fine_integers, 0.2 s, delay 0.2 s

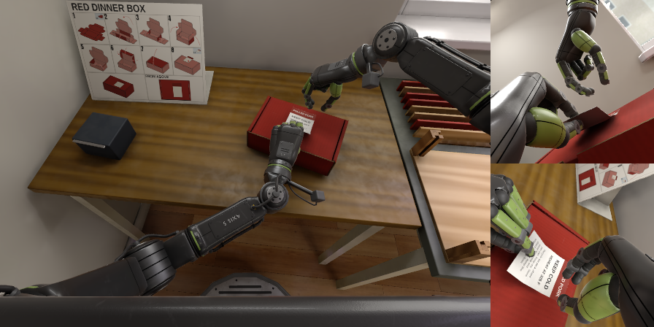R 585 -204 940, -1 0 -100, 44 90 0, 20, tips 15 29 124, 23 64 125, 6 65 125, -10 40 66, -22 39 59. L 529 -143 902, 84 -26 -47, -45 13 -88, 0, tips 16 -45 123, 18 -55 125, 7 -45 63, -10 -43 56, -22 -42 51. Base. Head 0 57. Camera 93 -3 1408, 54 0 -84, 0 -100 0
58481,-20364,94000,-7009,-30576,59,2039,1487,2894,12447,2325,6412,12535,606,6455,12507,-990,4022,6569,-2163,3906,5940,52924,-14272,90218,-13519,18212,-11013,0,1618,-4463,12331,1785,-5460,12513,659,-4480,6270,-1002,-4302,5572,-2222,-4218,5059,0,0,0,-18,9988

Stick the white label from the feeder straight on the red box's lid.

58487,-20335,94007,-7004,-30574,65,2056,1488,2925,12460,2325,6430,12540,604,6472,12514,-992,4023,6579,-2141,3907,5946,52953,-14290,90142,-13504,18223,-11014,38,1671,-4559,12282,1785,-5310,12410,656,-4484,6264,-1013,-4317,5564,-2187,-4227,5062,-5,4,-1,-19,9982
